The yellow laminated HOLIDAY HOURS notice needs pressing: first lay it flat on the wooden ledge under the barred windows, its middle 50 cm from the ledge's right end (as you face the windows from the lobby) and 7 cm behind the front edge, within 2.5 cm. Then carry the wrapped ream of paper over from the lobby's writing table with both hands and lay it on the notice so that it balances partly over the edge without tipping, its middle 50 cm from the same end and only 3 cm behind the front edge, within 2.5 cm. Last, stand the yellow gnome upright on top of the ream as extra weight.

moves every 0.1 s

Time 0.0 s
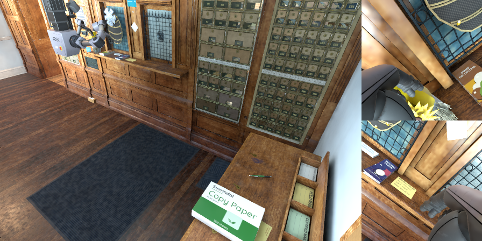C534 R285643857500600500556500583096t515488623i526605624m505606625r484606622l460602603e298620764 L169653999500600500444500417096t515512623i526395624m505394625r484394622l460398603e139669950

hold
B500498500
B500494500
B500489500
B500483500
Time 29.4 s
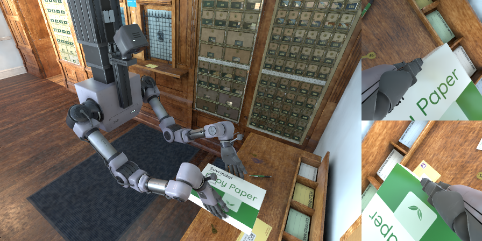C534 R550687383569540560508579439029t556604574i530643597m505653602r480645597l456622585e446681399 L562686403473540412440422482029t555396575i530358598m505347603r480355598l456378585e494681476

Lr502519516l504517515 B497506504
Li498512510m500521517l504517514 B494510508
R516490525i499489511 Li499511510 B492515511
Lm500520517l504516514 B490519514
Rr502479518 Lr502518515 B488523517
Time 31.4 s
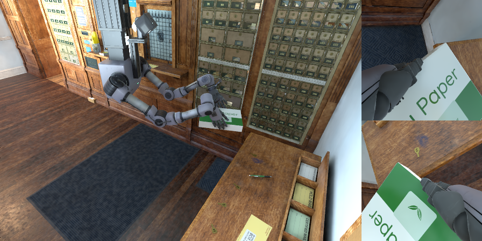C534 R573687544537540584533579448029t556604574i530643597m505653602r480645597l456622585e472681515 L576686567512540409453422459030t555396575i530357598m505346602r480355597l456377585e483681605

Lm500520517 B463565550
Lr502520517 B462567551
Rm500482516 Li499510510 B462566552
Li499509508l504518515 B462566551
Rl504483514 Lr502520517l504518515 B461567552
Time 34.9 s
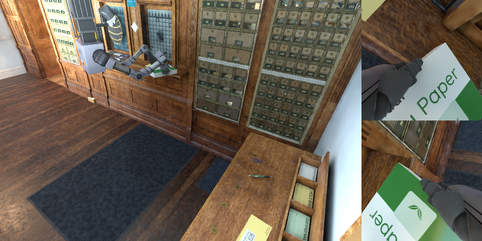C534 R450687798468540586560579485029t556604574i530643597m505653602r480645597l456623585e398681706 L436686816572540443494422438029t555396575i530357597m505347602r480355597l456378585e344681778

Rm500483515l504484514 B517515543
Rl504483515 Lm500519516l504519515 B523521556
B526525564
Rl504484514 Li499504504 B528527569
B527526568
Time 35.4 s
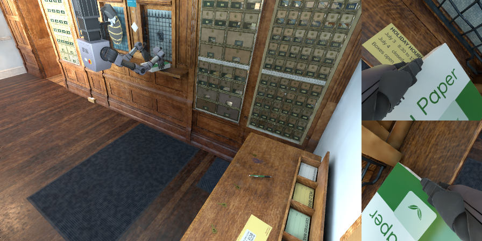C534 R432687841452540578561579497029t556604574i530643597m505653602r480645597l456622585e399681742 L414686857582540458506422438029t555396575i530357598m505347602r480355597l456378585e331681801

B525523561
B520519550
Rl504484513 Ll504519516 B515513536
B508507519
Lm500518516
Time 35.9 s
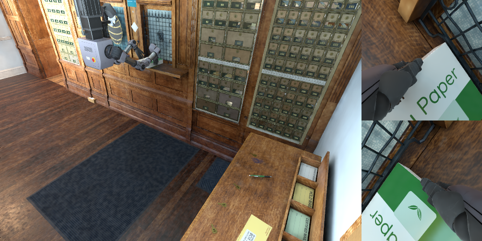C534 R409687875439539569561579508029t556604574i530643597m505653602r480645597l456622585e394681770 L390686887587541472517422440030t555396575i530357597m505347602r480355597l456378585e317681818

Lr503524519
hold
hold
Rl504484514
hold
hold
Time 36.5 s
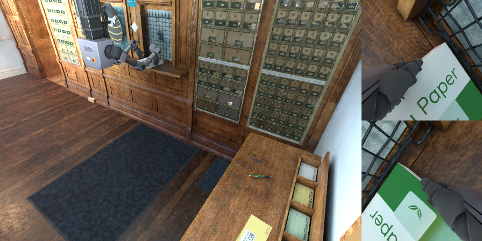C534 R410687874440540569561579508029t556604574i530643597m505653602r480645597l456622585e394681770 L391686886587540472517422440030t555396575i530357597m505347602r480355597l456378585e317681818

hold
R477491515 L525495485
R477494514 L525498484
R476496513 L525499483
R476495513i499490509 L525499483i499504505
R477494514 L525498484r503524520
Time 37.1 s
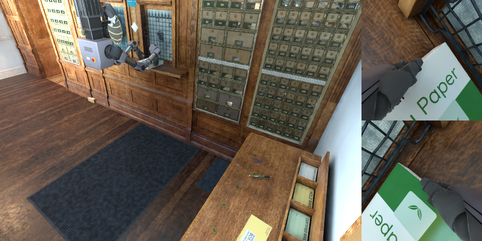C534 R410689873440540569561579508029t556604574i530643597m505653602r480645597l456622585e393682769 L390688885587540472517422440030t555396575i530357597m505347602r480355597l456378585e317682817

R477495514 L525498484
R477496514i499490510m500484514 L525498485i499504504
R476496515 L525499485i499503504
R477496516 L525499486i499504504
R477495516m500484515r503477519l504484515 L525499486i499503504
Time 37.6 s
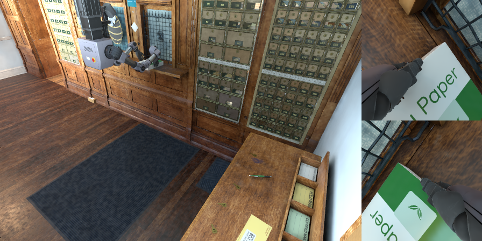C534 R410692872440540569561579508029t556604574i530643597m505653602r480645597l456622585e393684768 L390691885587540472517422440030t555396575i530356597m505346602r480355597l456378585e316683816

R477495516 L525499486i499503503
R477495515l504483515 L525499486m500519517r503525520
R477496515i499490510 L525498486i499505505r503525520
R477497515 L525499485i499504504
R477498515 L525500485i499503503
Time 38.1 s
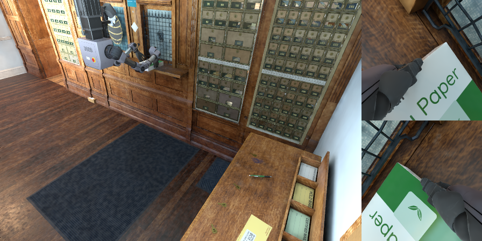C534 R410694873440540569562578508029t556604574i530643597m505653602r480645597l456622585e392685767 L390694885587540472517422440029t555396575i530357598m505347602r480355598l456378586e316685815

R501499501500500500500 L501499501500500500500i499503503l504519515
Ri499491509l504485513 Li499503502m500517515l504518514
Ri500497503 Li500499498r502518512l503512508
Ri501506494m500495503 Li500496496r501510507l501505503
Ri501508493m500497502r501492506l501495503 Li501496495m500505503r501508505l501503502
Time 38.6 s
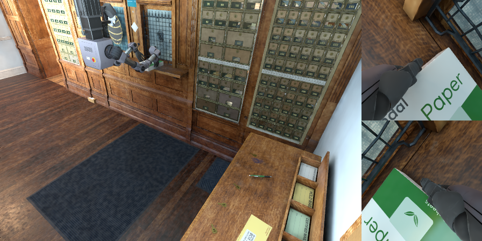C534 R412695871443545569566575505020t556604574i529635606m505643613r481634608l458613595e393684767 L388694887585546474521425437021t555396575i530362604m505358613r481367609l458389596e316684815

Ri501507493m500497501r501491506l501498501 Lm500503502r501507504l501502501
Rm500501499r501493505l501497502 L507499496i500497496m500502502r501506504l501501501
R496498502m500499502r501494504l501500500 L498498502m500499500r501505504l500500501
R502498499i500499500m500501500r501494504l500501500 L487495507m500498499r501507506l500499500
R508498494m500503497r501495504l500501499 L474484507m500498498r501506505l500499499
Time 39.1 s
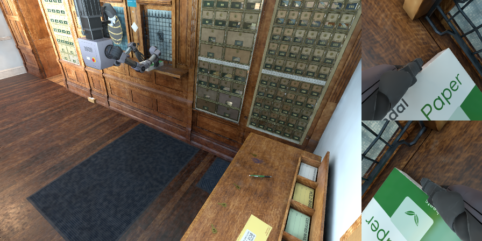C534 R413694871442543569564577507023t556604574i530640601m505644611r481635607l458614593e393685767 L387693887587542473518423439024t555396575i530360601m505356612r481369610l458387595e314685817

R513496490i500503496m500505496l499504497 L466473503m500495495r500497498l499493493
R514493486m500507493r500499501l499506494 L466465495m500494493r499489491l498492492
R512490484m500505494r499508494l499506494 L467460491m500493493r499489491
R506486485r499509492 L464465499504502500500r499491492l499497497
R502484486r499509491 L459472511508503500500m500498498r499494494
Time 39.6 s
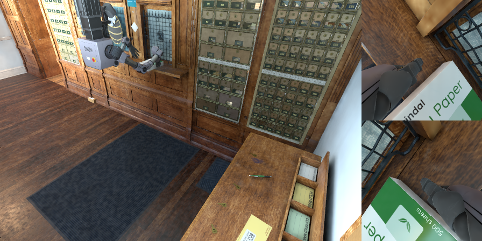C534 R418691865441540570562578508026t556604574i530640601m505650606r481636606l456621587e399685762 L371677886587540473517423439028t555396575i530360601m505347603r480360603l456379586e306687822

R499482487m500499500r499507493l500501499 L456478518510503500500
R498482487m500503496 L454479521510503500500r500497496
R498482487 L455480521510503500500r500498497
R497483487 L455481522510503500500
R496484486 L455481522511503500500r500499498
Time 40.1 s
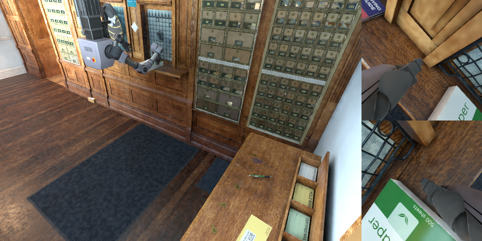C534 R417680857441540570562578508026t555604574i530640601m505650607r480645598l456622585e401686759 L345665897586546477513437424028t555396575i530360601m505347602r480356599l456378585e286687835

R495486484501499501500 L455481521511503500500
R494488483502499502500 L455482521510503500500
R493491481503499502500 L455481521510503500500
R492494481503499502500 L456482521510502500500r500497497
R492494480503499502500 L456481521511502500500
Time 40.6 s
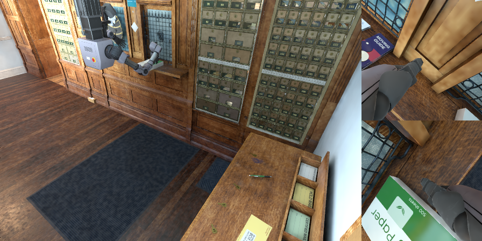C534 R414674848439536571560579512026t555604574i530640601m505650607r480645598l456622585e403689753 L321655909584550481509453412028t555396575i530360601m505347602r480357600l456378585e257681845

R492494481503500502500 L455482521510502500500r500497497
R492494481503500502500 L455481521510503500500r500498498
R492495481503499502500 L456482521510503500500r500499498
R492495480503499502500 L456482521511502500500
R492494480503499502500 L455482522511502500500r500501501
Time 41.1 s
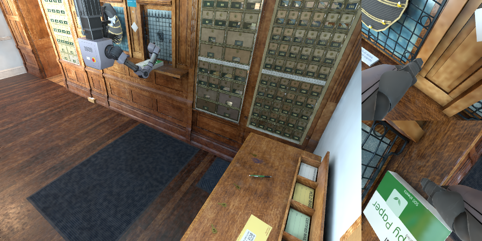C534 R410671838438530572558580516026t555604574i530640601m505650606r480645598l456622585e405693744 L298646920583554487504470405028t555396575i530360601m505347602r480354596l456378585e231668846

R491494481503499502500 L455481521510502500500
R492495481503499502500 L456481521510502500500
R492495480503499502500 L455481521511502500500
R493495482503499502500 L460484519509502500500
R494495484503499502500 L464485518508502500500
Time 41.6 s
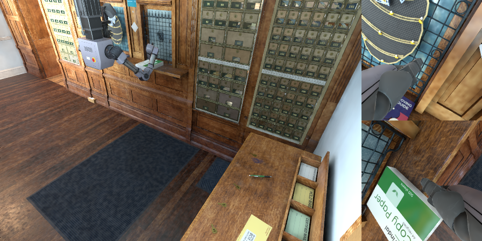C534 R405668827436524573555581521026t555604574i530640601m505650606r480645598l456622585e408695733 L274636931583556493500489401028t555396575i530360601m505347602r480355597l456378585e217656844

R495496488 L472488514507501500500
R496497491501500501500 L480492509505500500500
L490496505
L497499502501500500500
hold
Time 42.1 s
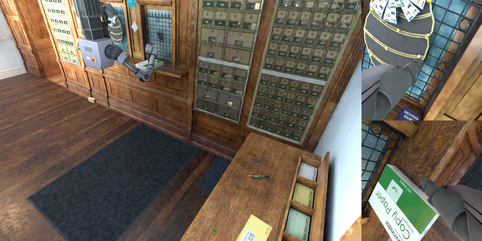C534 R404667823436522574553581523026t555604574i530640601m505650606r480645598l456622585e410695728 L265632936583556496498496400028t555396575i530360601m505347602r480355597l456378585e216652845

hold
Lt501500500i500496495
Lt511508504i500501501m500502502
Lt523532520i498513512m500511510r501506506l500501501
Lt513562538i497524519m500526518r502518515l501505506
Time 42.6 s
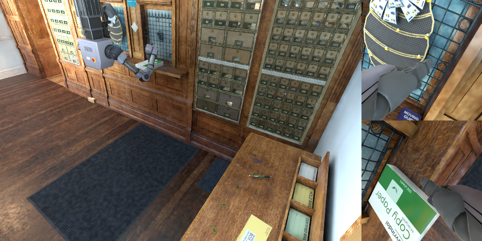C534 R404667824436522574553582523026t555604574i530640601m505650606r480645598l456622585e410695728 L265633936583556497498496400039t573416587i529369610m505354610r480359602l456379586e216652844

Lt479584544i497524516m500534516r502523517l503512512
Lt441583528i498517509m500529511r502522513l503513512
Lt450550511i499512505m500518505r502520510l503513511
Lt469526498i499507503m500510503r501514506
Lt488510497l501505504
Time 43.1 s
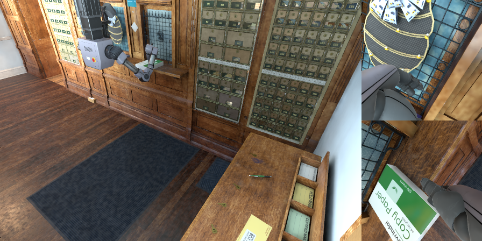C534 R404667824436522574553582523026t555604574i530640601m505650606r480645598l456622585e410695728 L265633936583556496498496400096t519508624i526394624m505392625r484392621l460397603e216652844

Lm500503500
Lr500501500
hold
B500502500
Ll500501501 B501508500
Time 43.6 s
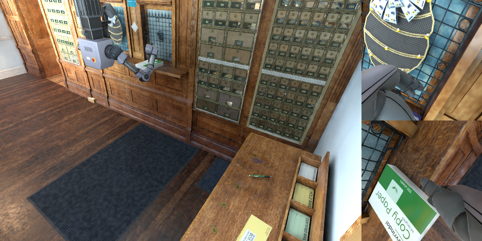C534 R404667824436522574553581523026t555604574i530640601m505650606r480645598l456622585e409695729 L265633936583556496498496400096t515512623i526395624m505394625r484394622l460398603e216652845

B501515500
Ll500500501 B502523500
R499500500 B503531501
B504538501
B504545501
